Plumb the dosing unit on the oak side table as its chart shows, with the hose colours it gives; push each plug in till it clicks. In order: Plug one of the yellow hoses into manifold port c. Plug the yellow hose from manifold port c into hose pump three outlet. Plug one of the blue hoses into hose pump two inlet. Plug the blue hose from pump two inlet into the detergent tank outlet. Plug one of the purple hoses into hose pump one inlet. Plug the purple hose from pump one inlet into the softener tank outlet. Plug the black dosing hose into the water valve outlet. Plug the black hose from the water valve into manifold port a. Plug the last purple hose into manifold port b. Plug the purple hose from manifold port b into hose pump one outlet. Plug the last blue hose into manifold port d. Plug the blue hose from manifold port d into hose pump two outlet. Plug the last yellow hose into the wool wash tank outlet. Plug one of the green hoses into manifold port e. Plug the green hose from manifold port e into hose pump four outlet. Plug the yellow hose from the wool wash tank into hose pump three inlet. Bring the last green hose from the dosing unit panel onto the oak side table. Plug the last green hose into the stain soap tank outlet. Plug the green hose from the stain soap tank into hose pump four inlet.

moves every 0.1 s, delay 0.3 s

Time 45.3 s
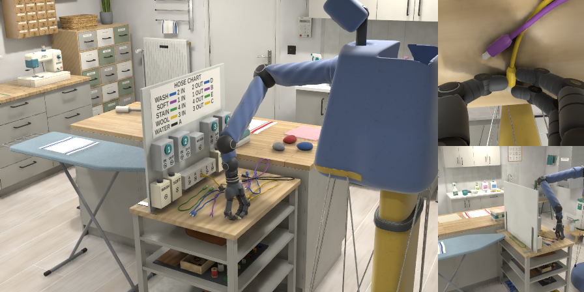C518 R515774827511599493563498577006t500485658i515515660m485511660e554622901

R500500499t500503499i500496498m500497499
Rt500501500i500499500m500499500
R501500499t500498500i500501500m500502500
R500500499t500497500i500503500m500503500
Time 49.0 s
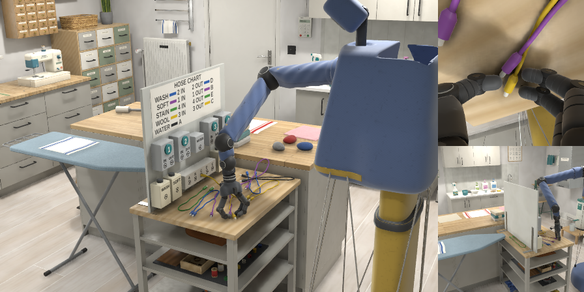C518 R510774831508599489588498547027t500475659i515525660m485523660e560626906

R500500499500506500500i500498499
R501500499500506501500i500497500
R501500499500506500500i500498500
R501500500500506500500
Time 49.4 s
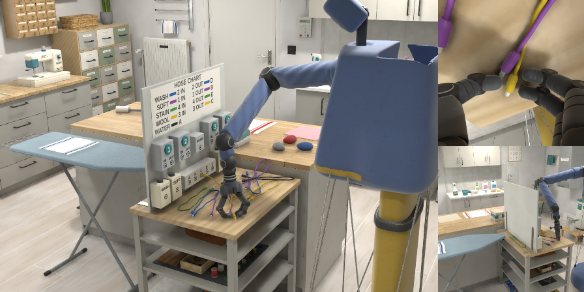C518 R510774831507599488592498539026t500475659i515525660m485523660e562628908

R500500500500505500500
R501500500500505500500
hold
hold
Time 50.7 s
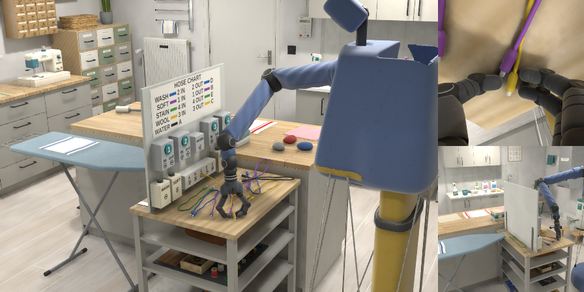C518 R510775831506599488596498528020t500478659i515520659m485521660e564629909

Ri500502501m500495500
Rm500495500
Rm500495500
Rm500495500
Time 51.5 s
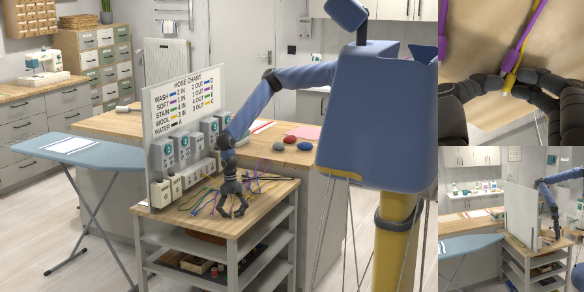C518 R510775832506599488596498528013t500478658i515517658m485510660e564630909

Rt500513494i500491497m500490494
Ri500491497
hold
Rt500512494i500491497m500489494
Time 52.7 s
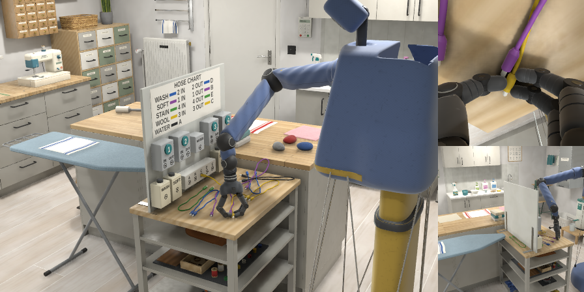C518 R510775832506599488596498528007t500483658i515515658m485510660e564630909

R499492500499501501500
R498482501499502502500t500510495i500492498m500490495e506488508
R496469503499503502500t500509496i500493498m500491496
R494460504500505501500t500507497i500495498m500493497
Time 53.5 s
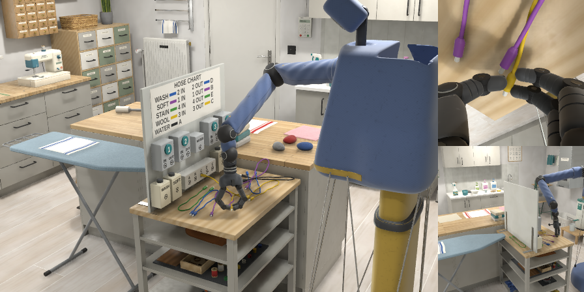C518 R507761834502599487598501522008t500482658i515515660m485510661e568619915

R502449508500504499500
R504453508500503499500
R503461506500502499500
R502472504500502499500
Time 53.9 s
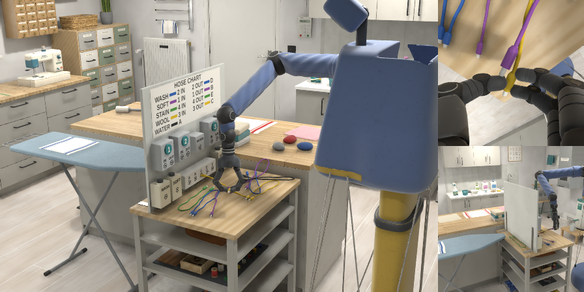C518 R506739838501599486599501514007t500482658i515515660m485510661e573605920

R501485501
Rt500508496i500494497m500492496
Rt500507497i500495498m500493496
hold
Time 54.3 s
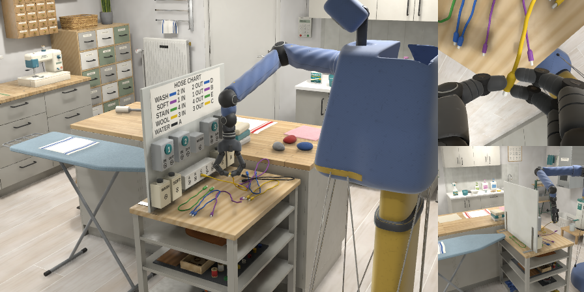C518 R507725841501599486599501511007t500482658i515515660m485510661e577598923

hold
hold
hold
hold
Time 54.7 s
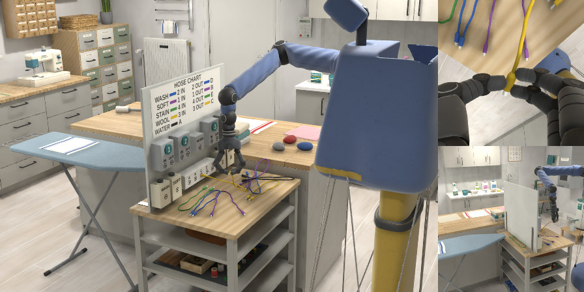C518 R507724841501599486599500511007t500482659i515515660m485510661e577598923

hold
hold
hold
hold
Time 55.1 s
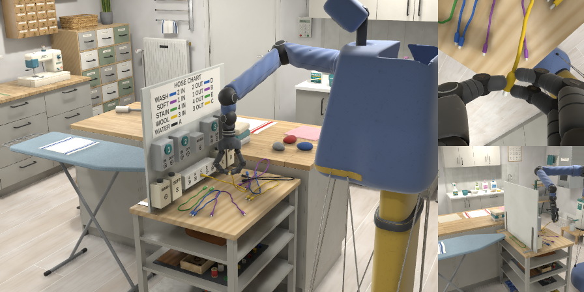C518 R507724841501599486599500511007t500482659i515515660m485510661e577598923

hold
R498511495501500500500e494507497
R497525492e488514493
R495538488500499500500i500494497m500492496
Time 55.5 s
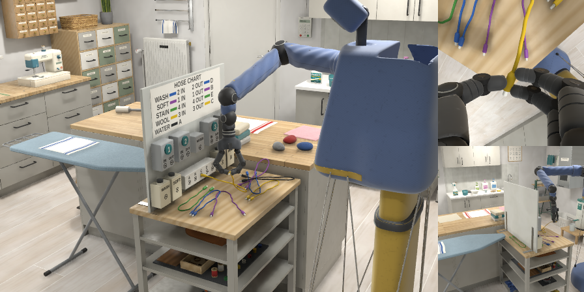C518 R507724841501599486599500511007t500482659i515515660m485510661e577598923

R493545486500499500500t500509496m500491496
R495551485501498499500t500509495i500493496m500491495
R494551484t500510495m500490495
R494550485e484533483
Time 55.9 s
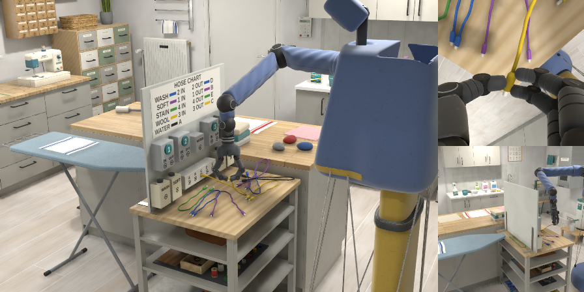C518 R505737838502599486599499512007t500482659i515514660m485510661e570607918

R496547487500499500500i500493497
R497538491
R499530495
R501523498
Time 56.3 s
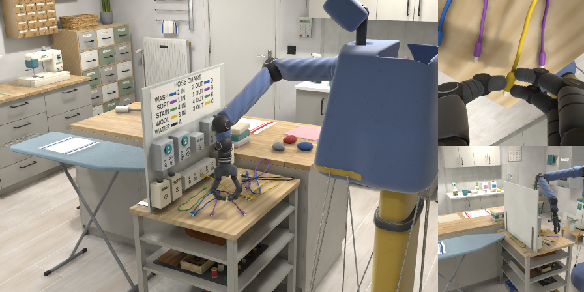C518 R503757833504599487599498513007t500482659i515514660m485509661e564618912

R501517499
R500509499t500509495i500494497m500491495
R500502498501500501500t500507496i500495498m500492496
R500499498
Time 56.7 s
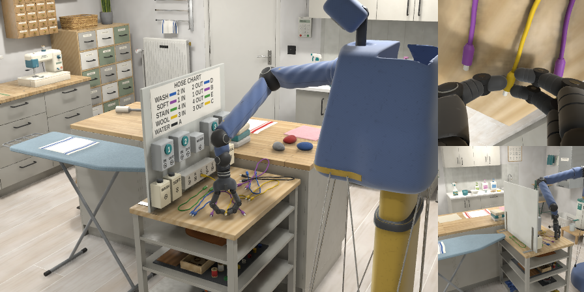C518 R502772831505599486599497514007t500482659i515514660m485509661e562629907

hold
hold
Rt500504497i500498498m500498497
R500499498499500500500t500498499i500505499m500507498
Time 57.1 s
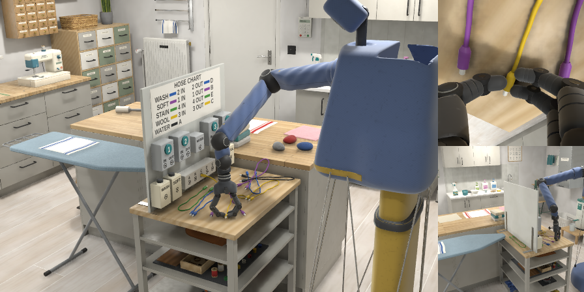C518 R502774831504599487599498514007t500482659i515514660m485509661e561630907

R500500498t500493500i500509500m500513499
Ri500509501m500513500
Ri500506501
R501499499500501500500m500504500
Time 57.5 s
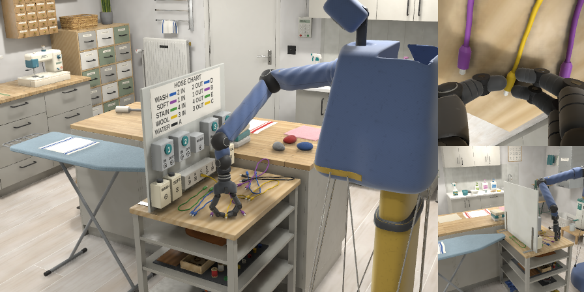C518 R502774831504599486599498514013t500480658i515518659m485515660e562630907

R500499501500504500500
R499499504500508500500
R499499506500511500500
R500500505501511500500
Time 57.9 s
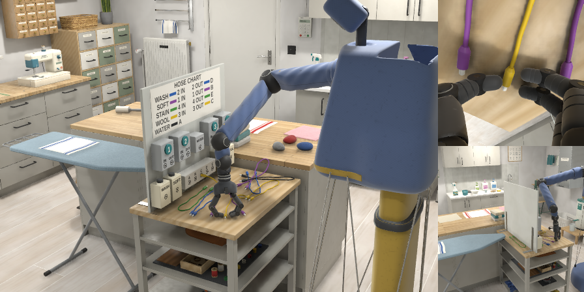C518 R502774831503599486599498512026t500475659i515524660m485524660e562631907

R500500503
R500499500500502500500
hold
hold
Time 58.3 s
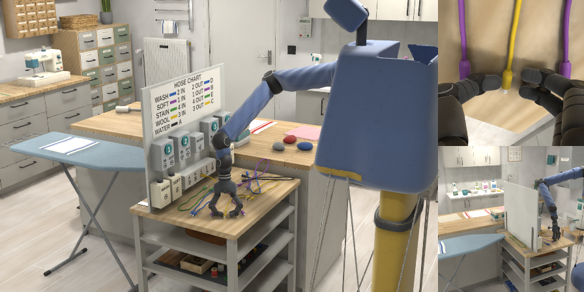C518 R501775833502599486600498499026t500475659i515523660m485524660e565632909

R496499504
R494499509
R495499507i500500501
hold
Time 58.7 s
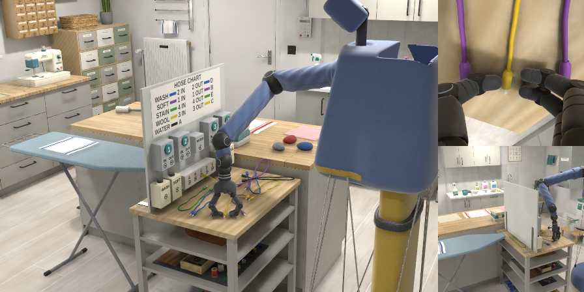C518 R501774834502599486600498498026t500475659i515523660m485524660e565632909

hold
hold
R497500503
R493500507
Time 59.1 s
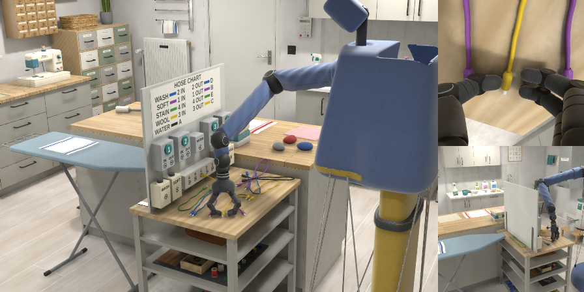C518 R499774836502599486600498498026t500475659i515524660m485524660e565632910

R494499506
hold
hold
R501500499
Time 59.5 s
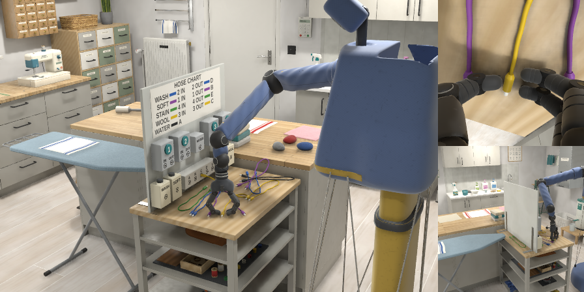C518 R497774838502599486600498498026t500475659i515523660m485524660e565632910

hold
Ri500501501
hold
Rt500501500i500500501m500499500
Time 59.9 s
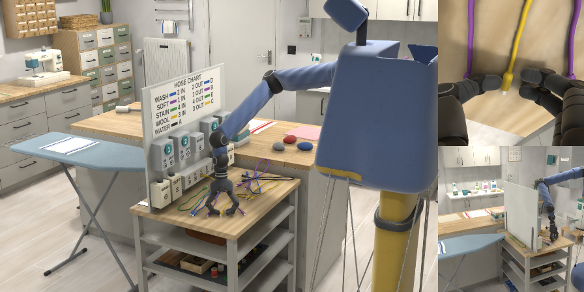C518 R497774838502599486600498498026t500475659i515523660m485524660e565632910

R499500501t500505500i500495501m500495500
R497502503i500495500
R496502503t500504500i500495500m500495500
Rt500503500i500496501m500495500
Rt500503500i500496501m500495500
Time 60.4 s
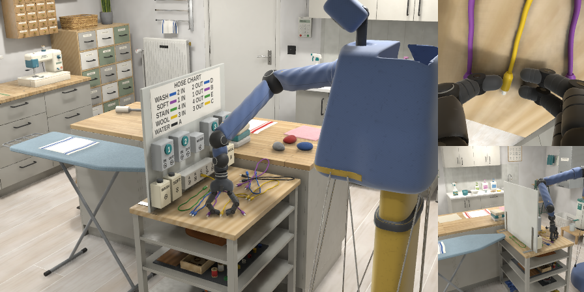C518 R497774839502599486600498498021t500478659i515521660m485521660e565632910

R500501499t500503500m500495500
Rt500503500i500497501m500495500e499499499
Rt500499500i500497501m500495500
Rm500500499
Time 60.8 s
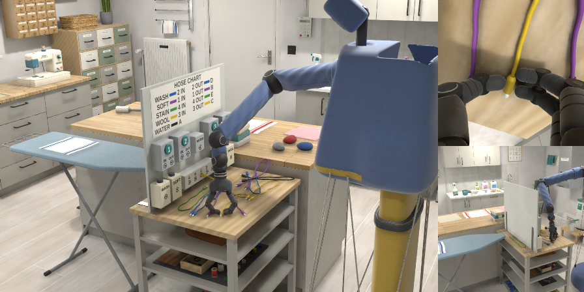C518 R496775840502599486600498498011t500482659i515516659m485515660e565632909

Ri500496501m500501499
hold
Ri500496501
Ri500496501
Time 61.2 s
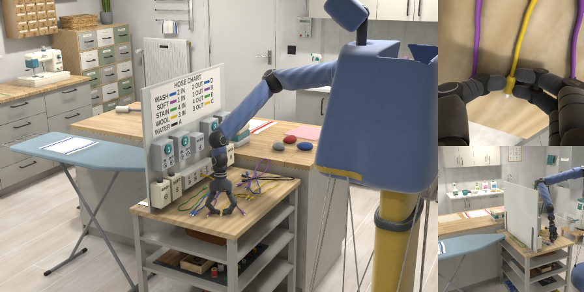C518 R496775840502599486600498498009t500481659i515514659m485513661e565631909

hold
Rt500504499i500499500m500498499
Rt500509496i500496498m500494497
Rt500514493i500492496m500490495
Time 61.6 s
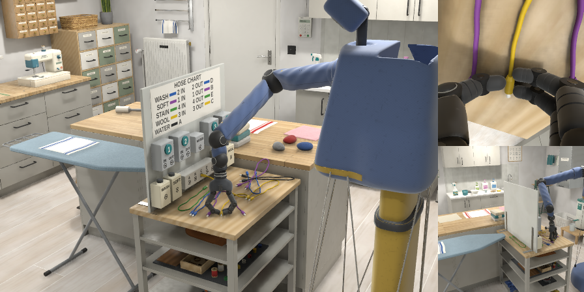C518 R496775840502599486600498498009t500481659i515510659m485514660e565631909

Rt500514493i500491496m500490495
Rm500490495
hold
Rt500512493i500490496
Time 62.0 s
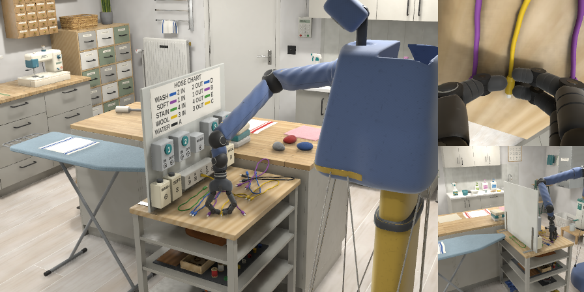C518 R496775840502599486600498498006t500483658i515510659m485513659e565631909

Rm500489495
hold
hold
hold
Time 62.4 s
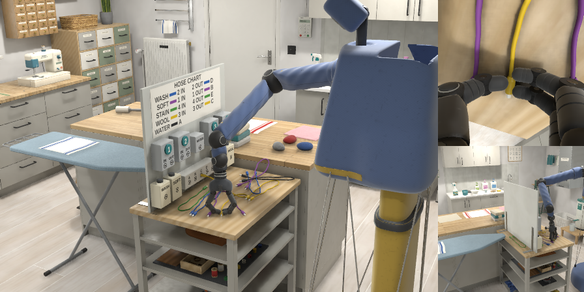C518 R496775840502599486600498498005t500484658i515511659m485513659e565631909

R501492499
R501481499t500511494i500491496m500490495
R501467500500501500500t500509495i500492496m500492496
R501457502499503501500t500507496i500494497m500493497
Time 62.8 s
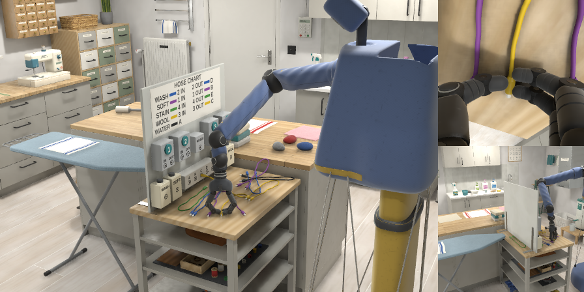C518 R496775840502599486600498498005t500484658i515510659m485513660e565631909

R501452509497508502500
R502454517495513502500t500508496i500493497e531479527
R502456521494516503500t500509495i500492496m500492496e538483529
R502459521494517503500e541487528
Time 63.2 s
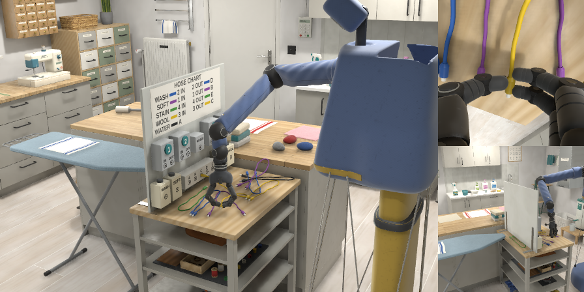C518 R496760841500599485600500494005t500484658i515511660m485513660e571621916

R502460520493517503500e542489526
R502460520493517503500e542489524
R502459520494517504500e542488522
R502459520494517504500
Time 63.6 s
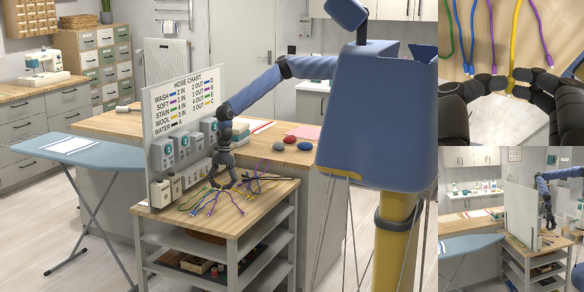C518 R497744849492597479597503474005t500484658i515511660m485513660e583616926

R503460520493517503500
R503460520493517503500t500508496i500493497m500493497
R502459519494517504500i500493496
R502459520494517504500t500509495i500492496m500492496
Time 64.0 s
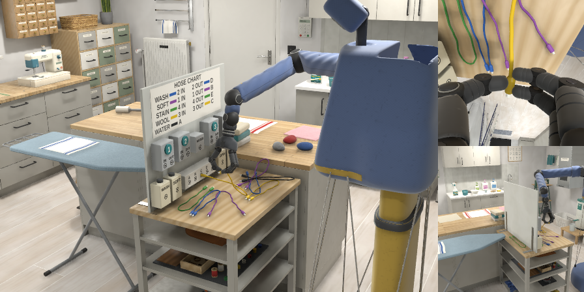C518 R498725859478594473585504447005t500484658i515511660m485513660e605609937

R503461521494518503500t500507497i500494497m500494497e537491510
R505466523495518502500
R510478530497518501500t500508496i500493496m500493497
R515490536500518499500t500509495m500492496
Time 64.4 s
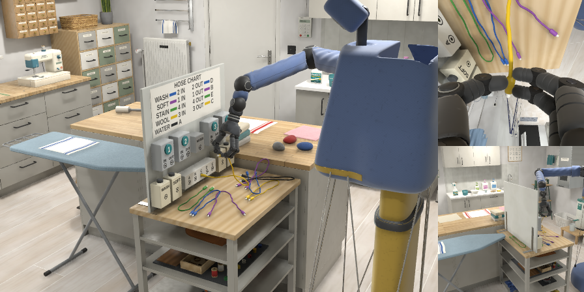C518 R498707868466589471568502427005t500484658i515511661m485513660e622605943

R517496540501518496500t500508496m500493497
R516498540501517495500t500507496e520493503
R516499540501517494500t500508496e517491503
R517498540501518494500t500509495i500492496m500492496
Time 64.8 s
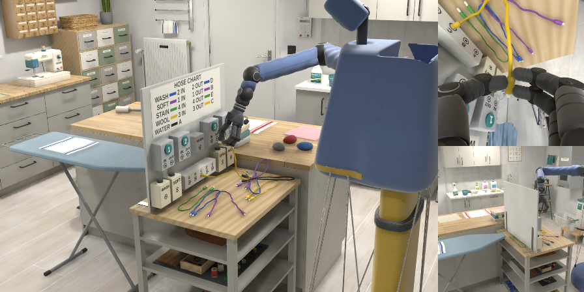C518 R502700880459588477549500413005t500484659i515511661m485513660e633604945

R517498541501518494500t500510495
R517498540502518494500i500491495
R517498541502518493500
R517498541502518493500e505494500
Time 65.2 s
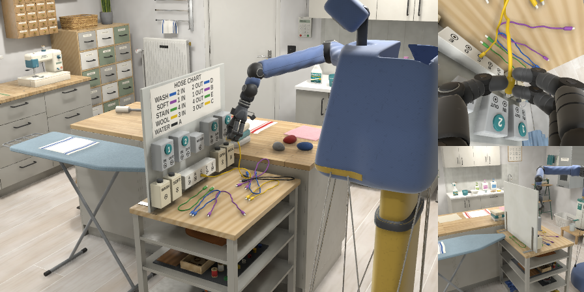C518 R510700901462592489521497402005t500484659i515511661m485513660e643601946

R516499540501518493500e503493500
R515500540501518494500e502497500
R507504537501517493500e492499499
R497510534501517493500
